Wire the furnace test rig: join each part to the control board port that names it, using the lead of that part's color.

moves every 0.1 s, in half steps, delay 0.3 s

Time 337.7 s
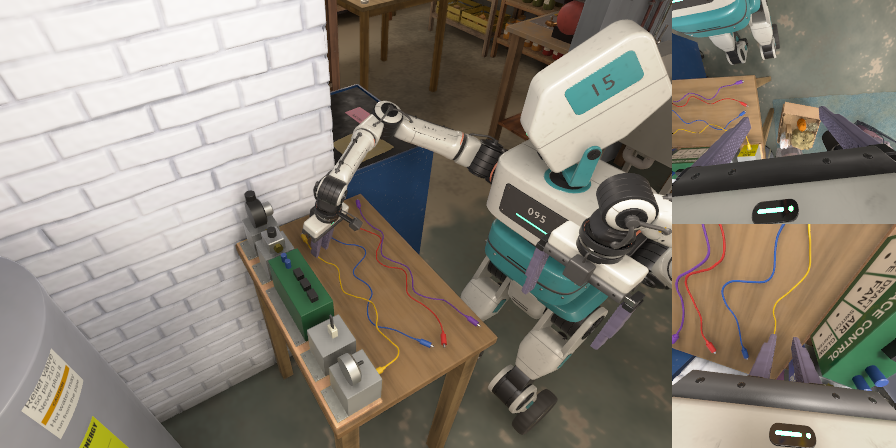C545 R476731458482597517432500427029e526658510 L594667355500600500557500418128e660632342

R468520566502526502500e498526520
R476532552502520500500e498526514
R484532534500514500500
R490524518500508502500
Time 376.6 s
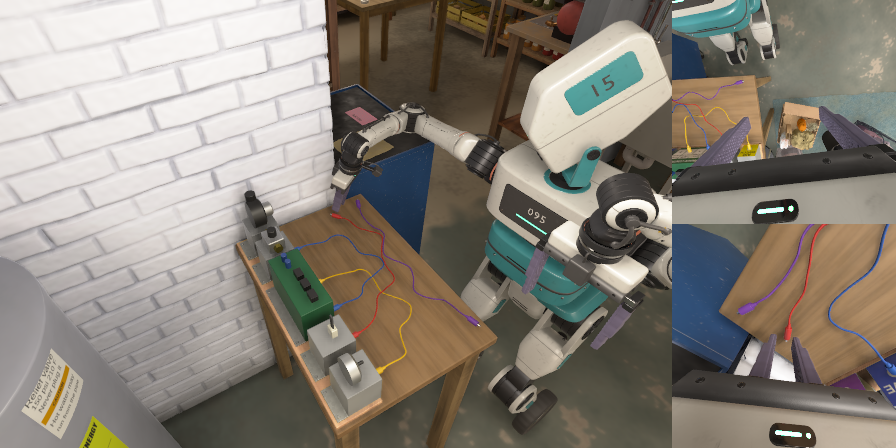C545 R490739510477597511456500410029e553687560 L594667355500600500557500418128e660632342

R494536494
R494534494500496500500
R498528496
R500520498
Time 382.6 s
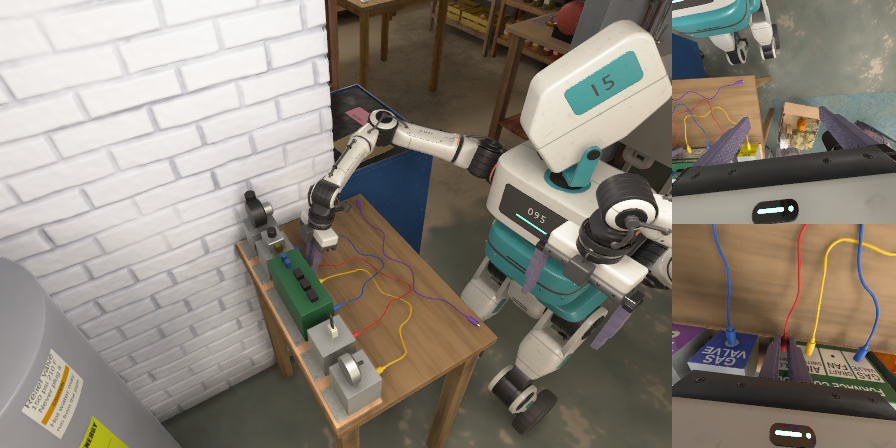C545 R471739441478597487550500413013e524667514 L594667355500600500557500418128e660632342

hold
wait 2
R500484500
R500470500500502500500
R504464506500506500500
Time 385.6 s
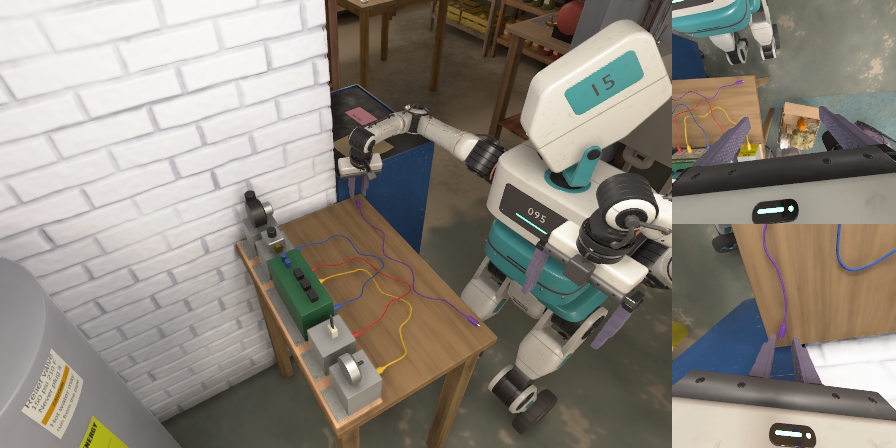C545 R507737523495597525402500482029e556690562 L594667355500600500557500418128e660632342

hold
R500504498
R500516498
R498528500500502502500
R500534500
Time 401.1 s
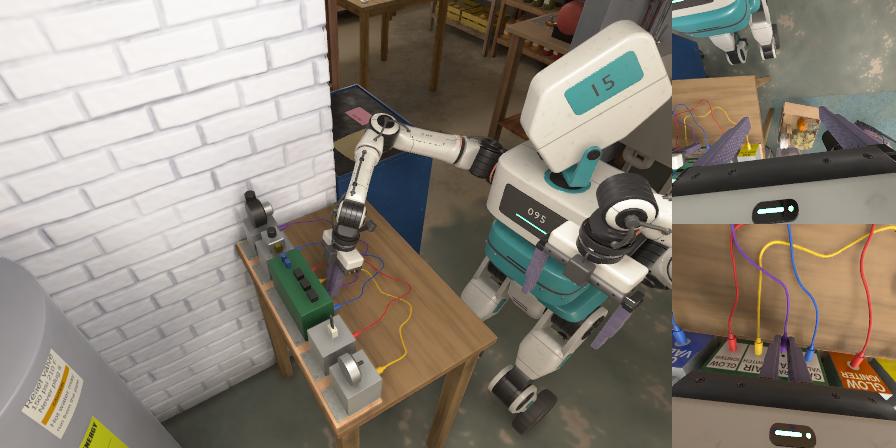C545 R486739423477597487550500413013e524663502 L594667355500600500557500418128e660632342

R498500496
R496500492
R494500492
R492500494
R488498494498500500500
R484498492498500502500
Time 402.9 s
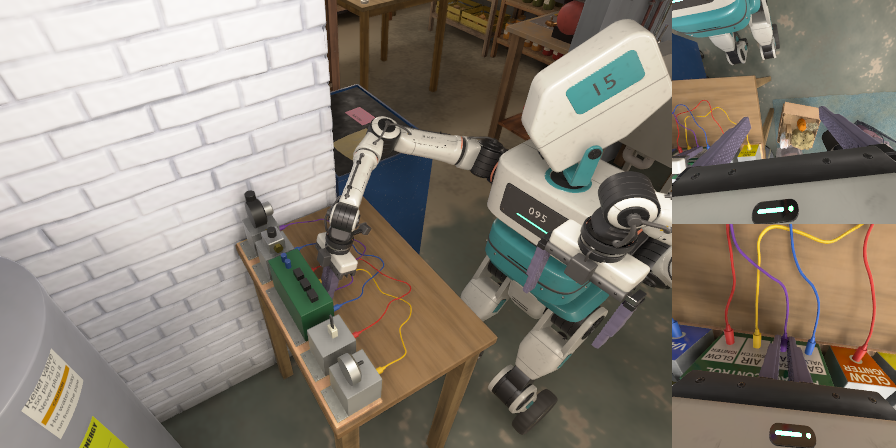C545 R483739420478597488550500413013e523664498 L594667355500600500557500418128e660632342

R502500500
hold
R502500500502500498516
hold
hold
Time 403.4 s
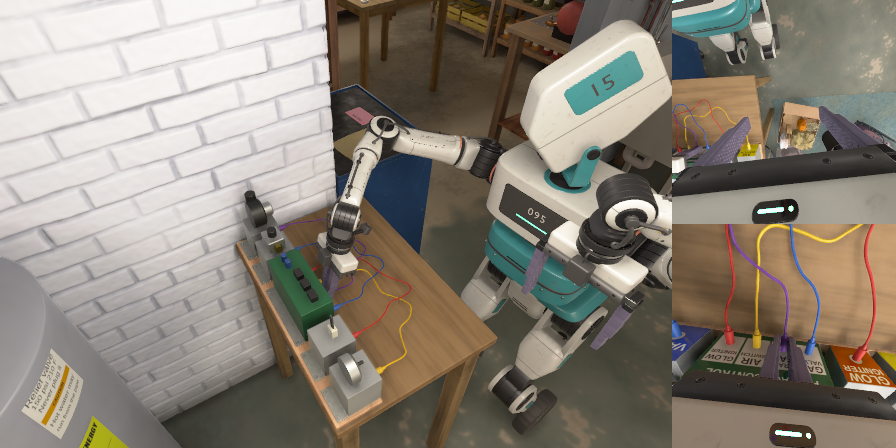C545 R483739420477596487550500413013e523664499 L594667355500600500557500418128e660632342

hold
hold
hold
R500480500
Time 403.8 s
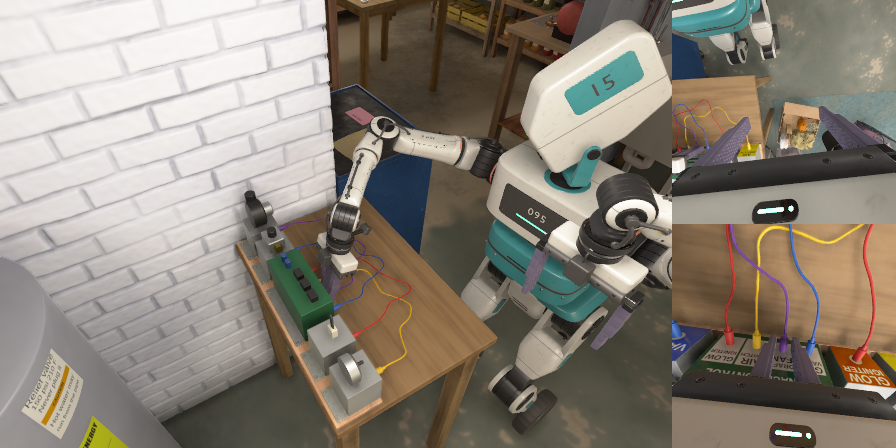C545 R483739420478597487550500413029e523664498 L594667355500600500557500418128e660632342

R502456502
R512428512
R526414526e516460532
R544408542e520458550
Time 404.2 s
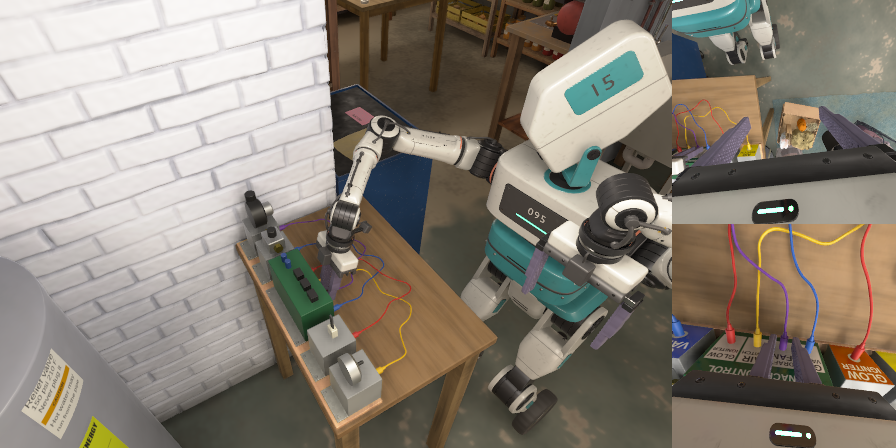C545 R483736420478597487550500413029e523663499 L594667355500600500557500418128e660632342

R558416554500500500500e522464564
R564442560e522478570
R562472560
R550492548
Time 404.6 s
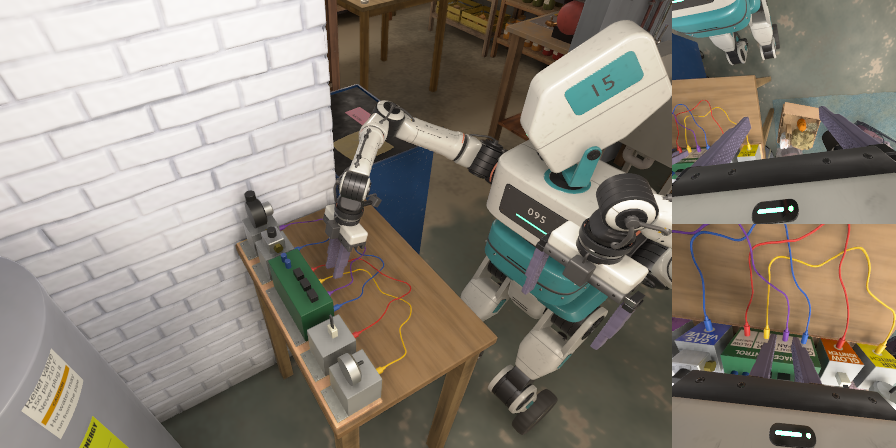C545 R489720425478597487550500413029e527656506 L594668355500600500557500418128e660632342

R534498532
R518502516
hold
hold
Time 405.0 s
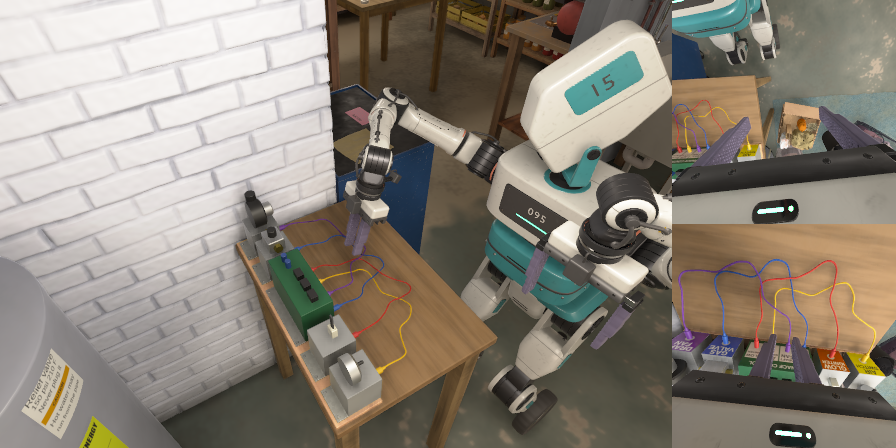C545 R502711437477596486550500413029e531653520 L594667355500600500557500418128e660632342

hold
hold
hold
hold
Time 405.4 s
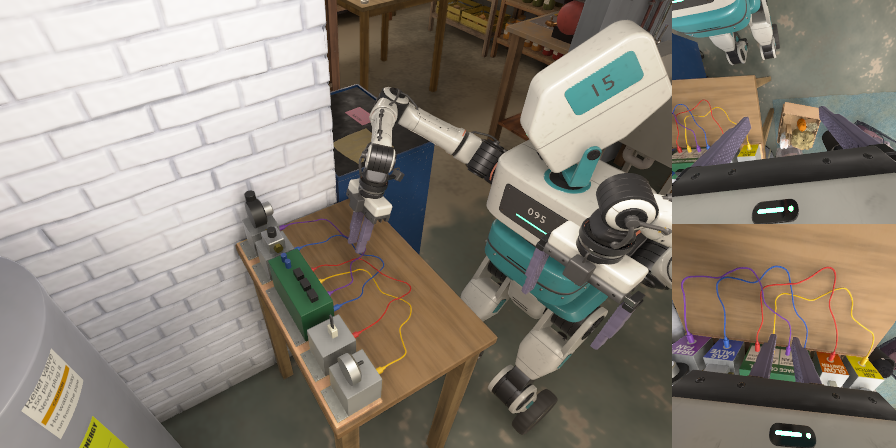C545 R504711439478597487550500413029e531654522 L594667355500600500557500418128e660632342

hold
hold
hold
hold
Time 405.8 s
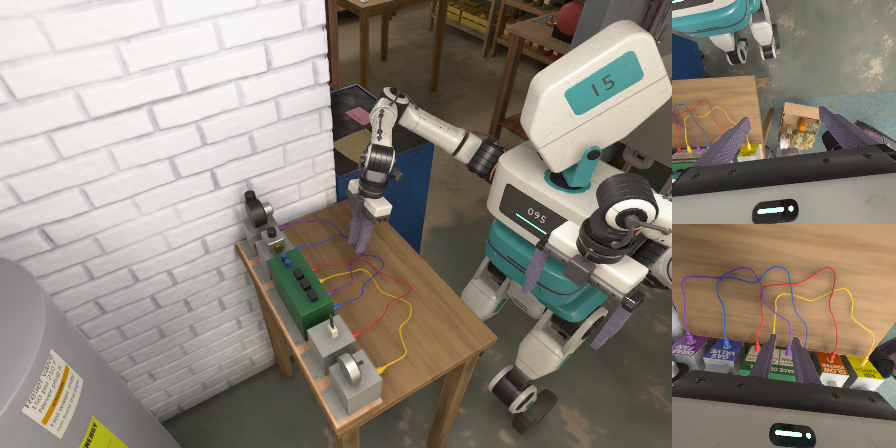C545 R504711439478597487550500413029e531654522 L594667355500600500557500418128e660632342

hold
hold
hold
hold
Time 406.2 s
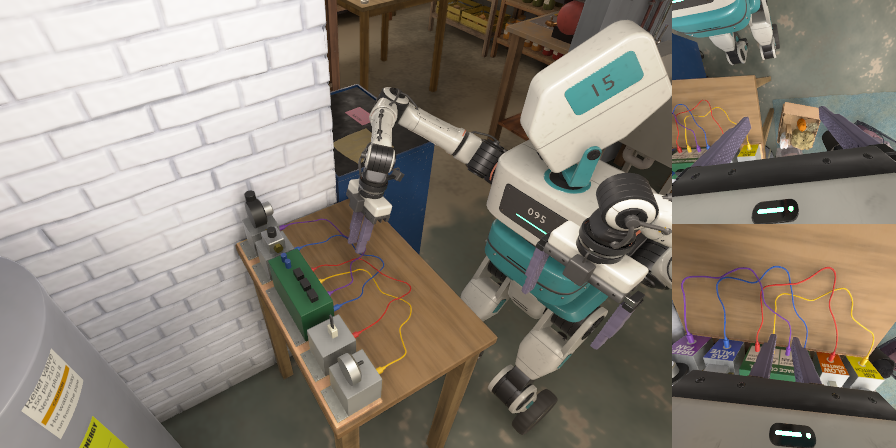C545 R504711439478597487550500413029e531654522 L594667355500600500557500418128e660632342

done
